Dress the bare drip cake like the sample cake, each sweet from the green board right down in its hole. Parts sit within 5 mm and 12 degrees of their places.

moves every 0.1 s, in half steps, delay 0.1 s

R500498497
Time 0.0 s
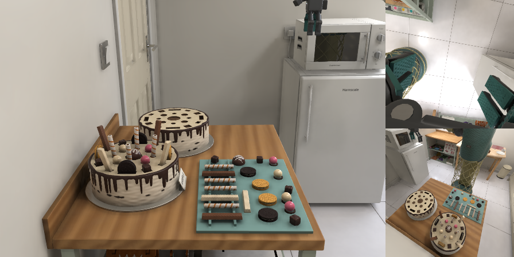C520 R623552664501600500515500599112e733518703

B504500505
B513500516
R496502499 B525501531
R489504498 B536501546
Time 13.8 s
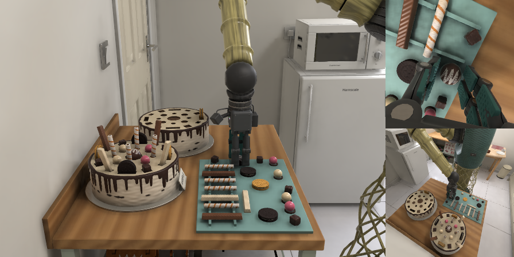C520 R533618511500600500495500600044e539476597

hold
R500500500500500500488
hold
hold
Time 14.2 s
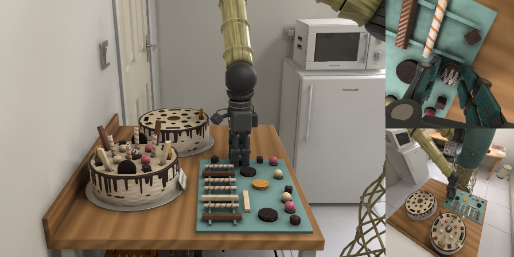C520 R533618512500600500495500600036e539476597

R501500498500500500495
hold
hold
hold
R500486500500502500500
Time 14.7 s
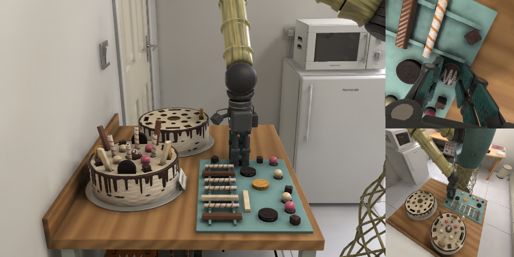C520 R533618512500600500495500600033e539476597

R497466503500506500500
R487442512500522500500
R476424524500538500500
R458422540500550500500
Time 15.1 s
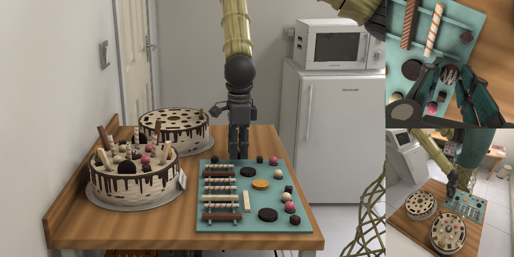C520 R532611513500600500503500600033e542472601

R445430555501558498500
R435442563501560498500
R430454566500560500500
R427464569500560500500
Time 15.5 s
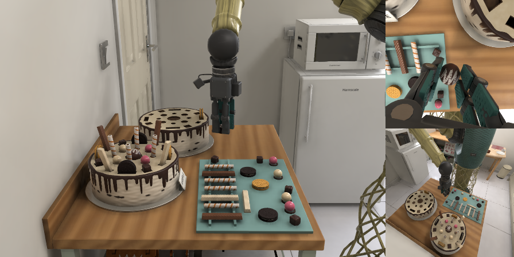C520 R520596524501600500543499590033e551466615

R427470572502560501500
R425478575503560500500e522494527
R425486572503560500500e514496520
R426494571502562501500e508502515
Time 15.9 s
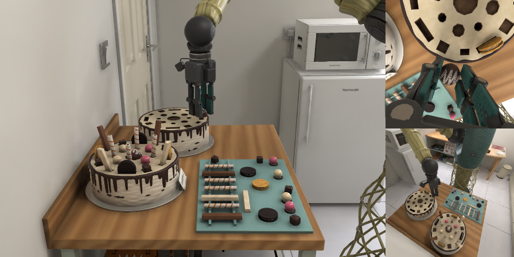C520 R504589540501600500578499562033e558465624

R427504569502562501500e504506511
R437516562502558501500e496510502
R449526551502552501500e490510494
R467530529502538501500
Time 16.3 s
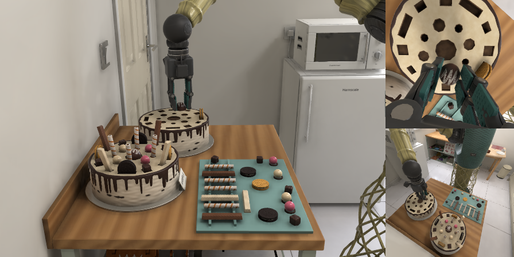C520 R489590555501600500598499521033e559467627

R485526514502520501500
R496514502502508501500
R501504498
hold
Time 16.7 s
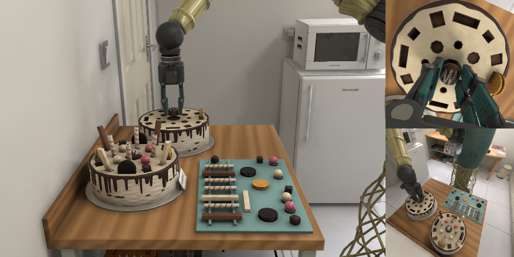C520 R484596559501600500600499501033e556469626

hold
hold
hold
R500506500
R500514500
